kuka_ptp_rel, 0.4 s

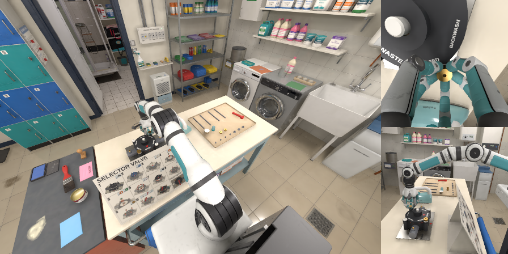R joints -1 64 51 1 64 42, 781 19 99, 1 1 -100, 76 -65 0, 20, tips 0 -18 144, 17 -5 145, 12 14 145, -10 15 145, -17 -6 145. Torso joints 766. Base. Head -33 44. Camera 14 143 856, 59 -39 -70, -55 -83 0

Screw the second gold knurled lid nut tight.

PTP_REL {A1 -0.26, A2 -0.05, A3 0.10, A4 -0.45, A5 -0.15, A6 45.11}
GRIP(5.5)
SET_little({little_x -0.8, little_y 1.5, little_z 0.0})
